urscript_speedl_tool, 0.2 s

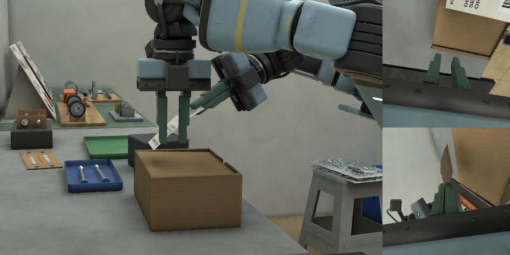R 15 132 1092, -77 48 -42, 49 87 10, 0. L -27 163 964, 0 100 1, 98 0 20, 20. Base. Camera 320, 0 15 99, 100 -1 0

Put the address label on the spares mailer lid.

speedl(in_tool([-0.019, 0.001, 0.013, 0.00, 0.00, 0.00]), a=5) # right
rq_move(255) # right
speedl(in_tool([0.000, 0.000, 0.000, 0.00, 0.00, 0.00]), a=5) # left
rq_move(208) # left
set_base([0.000, 0.000, 0.00])
